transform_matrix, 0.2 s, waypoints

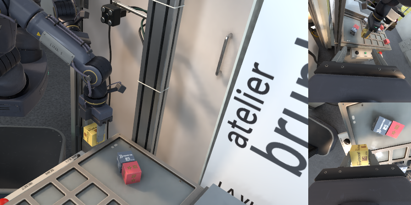R 407 -488 120, 0 0 -100, 61 -79 0, 47. L 347 -247 238, 32 -79 -52, -78 -53 33, 78. Camera 422 -1277 792, 16 81 -56, 99 -11 13
right matrix: 0.795 0.607 0.003 0.407 0.607 -0.795 0.002 -0.488 0.004 0.001 -1.000 0.120; gripper: 0.047
left matrix: 0.539 -0.778 0.323 0.347 -0.297 -0.535 -0.791 -0.247 0.788 0.331 -0.519 0.238; gripper: 0.078

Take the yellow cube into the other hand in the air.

right matrix: 0.830 0.558 0.002 0.404 0.558 -0.830 0.003 -0.469 0.003 -0.001 -1.000 0.155; gripper: 0.045
left matrix: 0.424 -0.844 0.327 0.349 -0.253 -0.458 -0.852 -0.266 0.869 0.279 -0.408 0.242
